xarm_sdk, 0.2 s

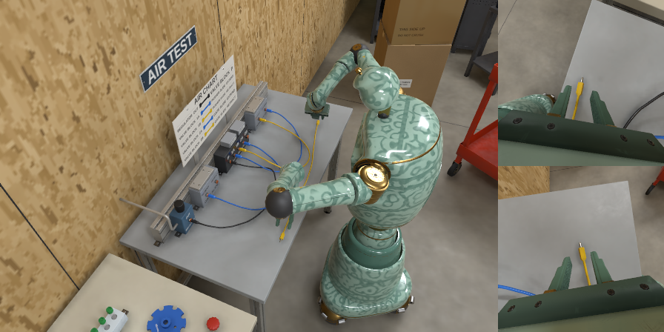R 379 -377 64, 4 -50 -86, -100 -7 0, 36. L 345 293 64, -1 52 -86, 100 2 0, 36. Base. Camera 75 1181 1358, 28 -63 -72, -93 -35 -6
right.set_servo_cartesian([379.0, -377.5, 64.3, -179.9, -30.3, -86.1])
right.set_gripper_position(281)
left.set_servo_cartesian([345.1, 292.7, 63.7, -179.8, -31.0, 90.9])
left.set_gripper_position(281)
base.move(0.0, 0.0, 0.0)

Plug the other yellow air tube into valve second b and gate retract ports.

right.set_servo_cartesian([379.6, -390.7, 39.5, -179.9, -30.3, -86.0])
left.set_servo_cartesian([345.8, 304.2, 39.1, -179.8, -31.1, 90.4])
base.move(-0.1, 0.0, 0.0)
